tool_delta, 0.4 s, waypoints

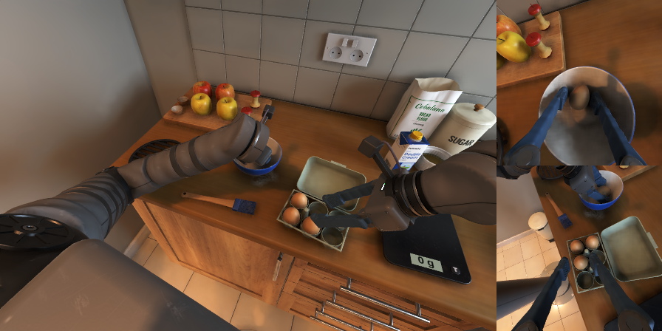R 162 415 255, -47 81 35, 60 0 80, 41. L 23 487 501, 12 77 63, 78 32 -54, 50. Camera 1426, 0 73 68, 100 0 0

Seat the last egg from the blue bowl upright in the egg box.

R500500500500500500500 L500500504500501500500
